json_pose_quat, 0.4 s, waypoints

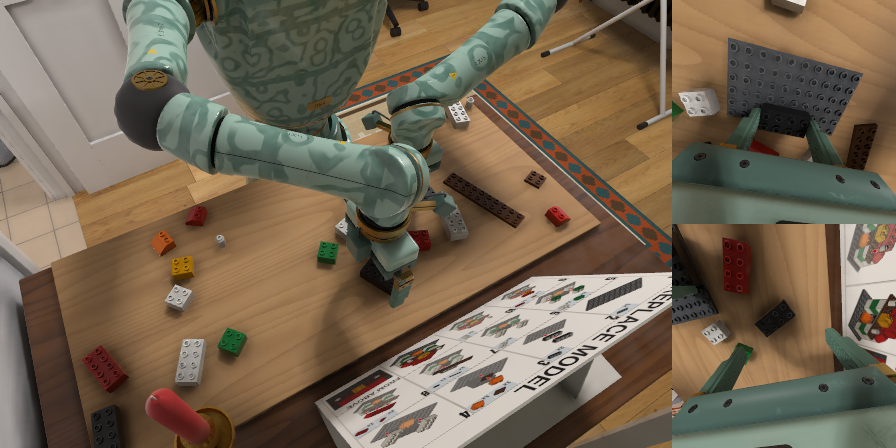R 608 -154 868, 0 1 -100, 100 -1 0, 110. L 486 -21 819, 1 0 -100, 0 100 0, 62. Base. Camera 872 -371 1470, -50 28 -82, 49 87 0
{"right": {"position": [0.608, -0.154, 0.868], "rotation": [0.003, -0.709, -0.705, -0.001], "gripper": 0.110}, "left": {"position": [0.486, -0.021, 0.819], "rotation": [0.005, 0.000, 1.000, 0.002], "gripper": 0.062}, "base": [0.000, 0.000, 0.000]}

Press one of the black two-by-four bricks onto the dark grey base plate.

{"right": {"rotation": [0.003, -0.706, -0.708, -0.002], "gripper": 0.078}, "left": {"position": [0.486, -0.020, 0.820], "rotation": [0.003, 0.000, 1.000, 0.006], "gripper": 0.077}}
